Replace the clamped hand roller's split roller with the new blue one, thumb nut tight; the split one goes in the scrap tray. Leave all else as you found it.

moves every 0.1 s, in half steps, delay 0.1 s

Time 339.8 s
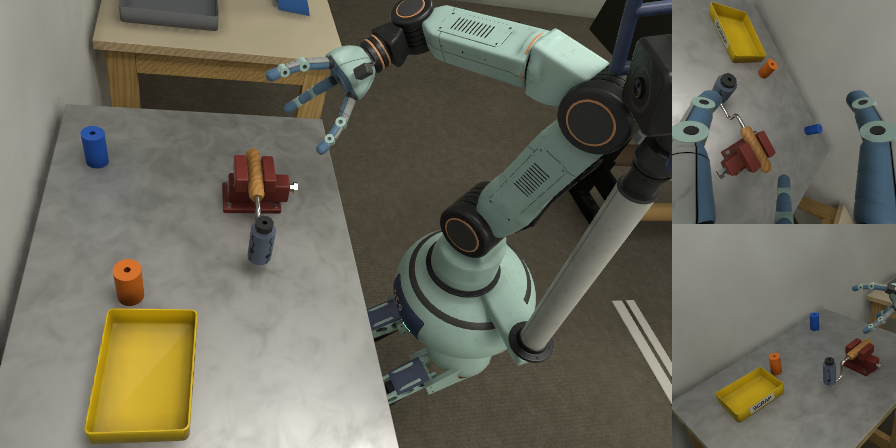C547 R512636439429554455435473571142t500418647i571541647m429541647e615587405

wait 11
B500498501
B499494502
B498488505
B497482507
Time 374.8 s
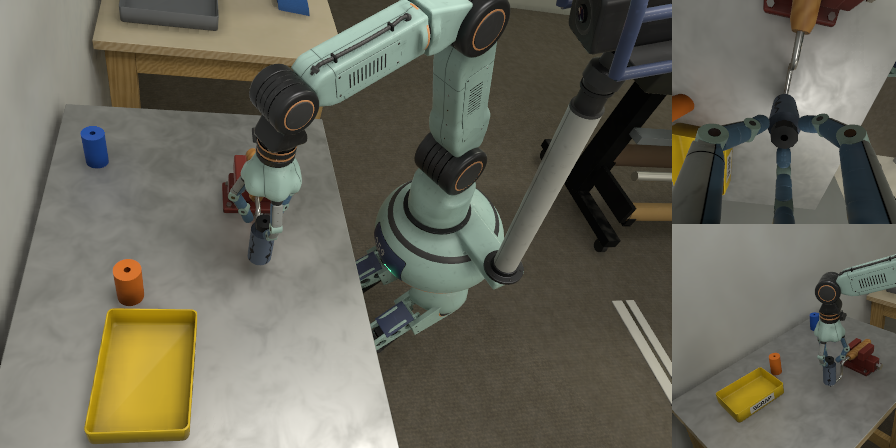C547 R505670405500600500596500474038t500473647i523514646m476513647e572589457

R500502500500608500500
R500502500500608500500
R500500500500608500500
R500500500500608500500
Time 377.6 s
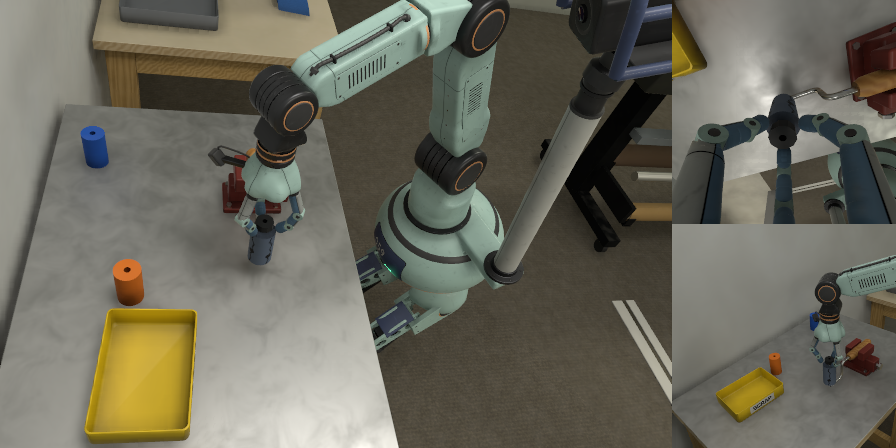C547 R505671405500600500564500577039t500473647i523514647m476514647e572589457

R500500500500496500500
Rt500505500i496497500m504497500
R500500500500498500500t500505500i496497500m504497500
R500500500500496500500t500501500i496497500m504497500
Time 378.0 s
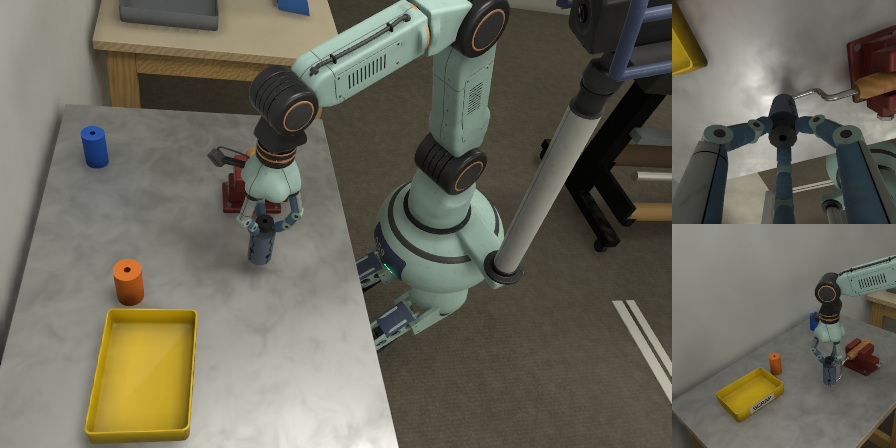C547 R505671405500600500563500578030t500477647i520511647m480512647e572589457

R500500500500486500500i495498500m501500500
R500500500500450500500t500504499i497499499m503498499
R500500500500412500500t500509497i493496496m509496496
R502500500500394500500t500513495i489493493m514493493
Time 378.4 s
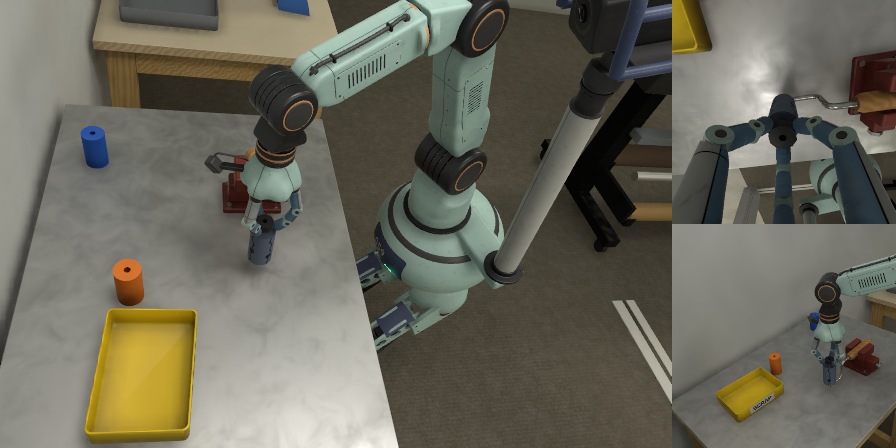C547 R505670405500600500539500592027t500478647i517510647m480511647e572589457

R502500500500392502500t500513494i487492493m515492492
R502500500500392502500m514492493
R502498502500392500500
R500498502500392500500t500512495
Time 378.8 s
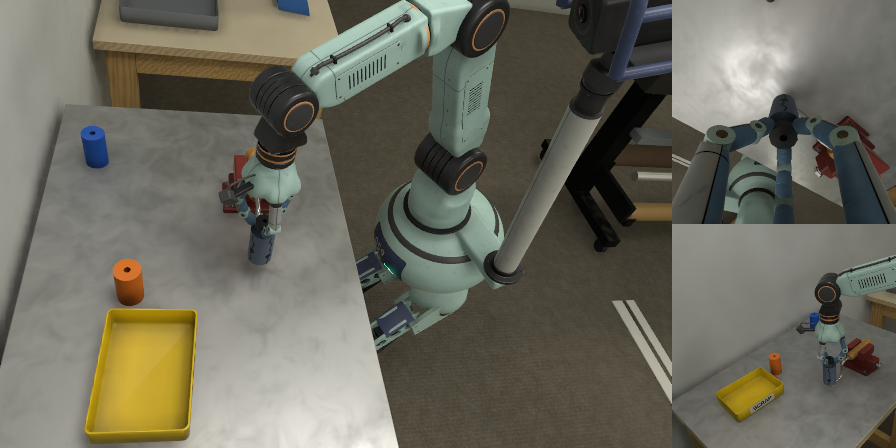C547 R505671404500600500459500591025t500479647i517510646m482511646e572589457

R500498502500392500500
R502498502500390502500
R500498502500392502500
R500498504502392500500
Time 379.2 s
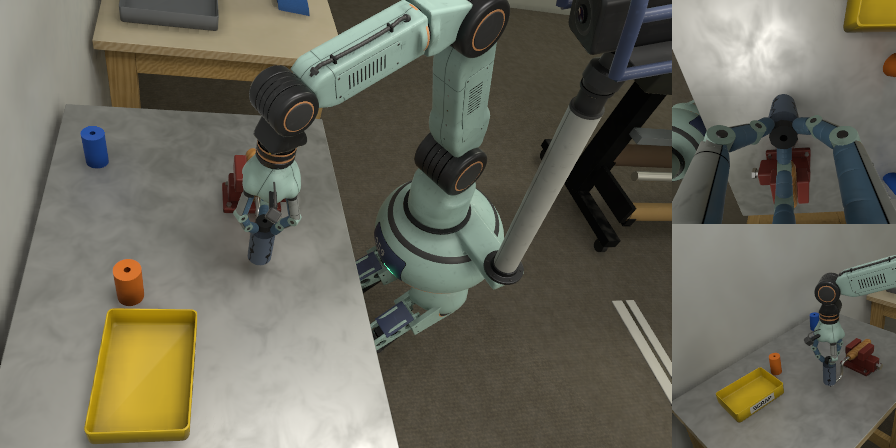C547 R505671404500600500405500531025t500479647i517510646m482511646e572589457

R500498504502390500500
R500498502500390500500
R500498504500394500500
R500498504500392502500
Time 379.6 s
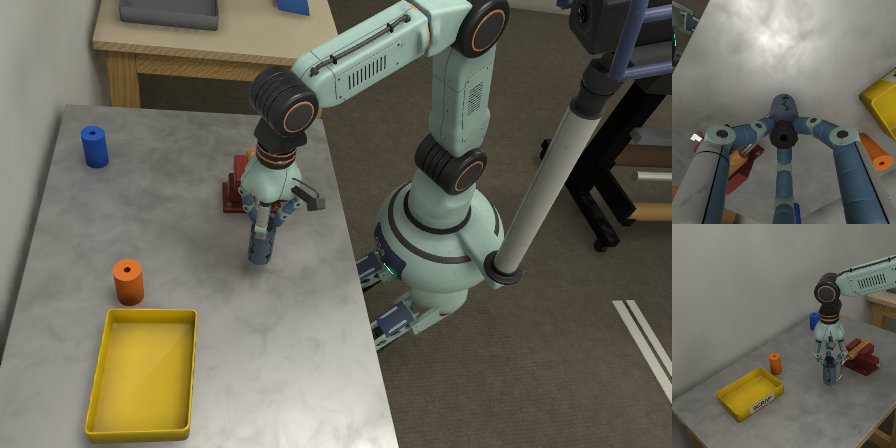C547 R506670404500600500413500450025t500479647i518510646m482511646e572589456

R498498502500392502500i486492493m512490494
R498498502500392500500
R498498502500390500500
R498498502500390502500
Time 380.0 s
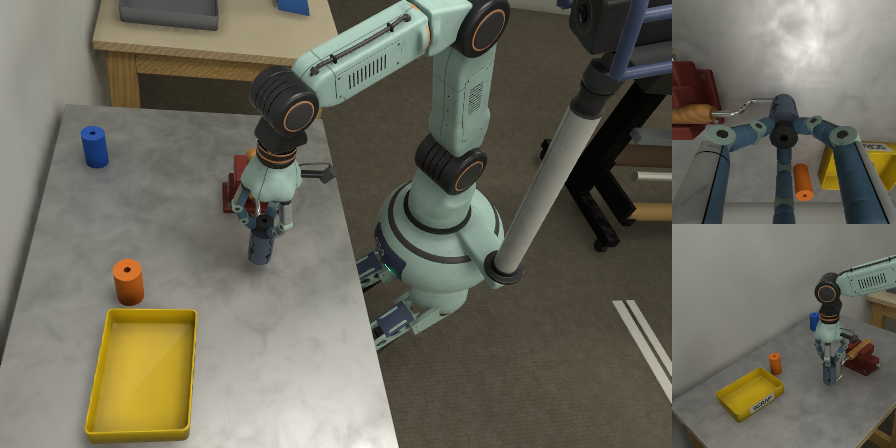C547 R506670404501600500478500403025t500480647i517510646m482511647e572589456

R498496502500392502500
R498496502500392502500
R498498502500394502500
R498496500500392502500
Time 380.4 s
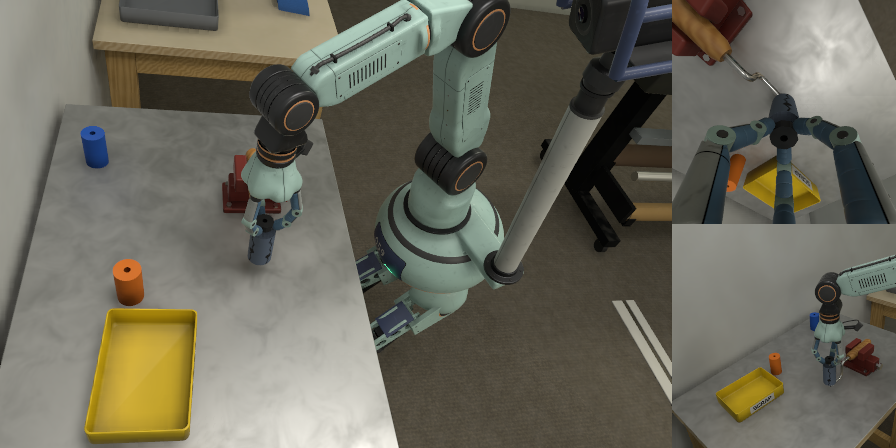C547 R506670405500600500557500418025t500480647i517510646m482511647e572589457

R498496500502390502500
R498496500502392502500
R500496500500392500500
R500496500500392500500i487491493m514490492
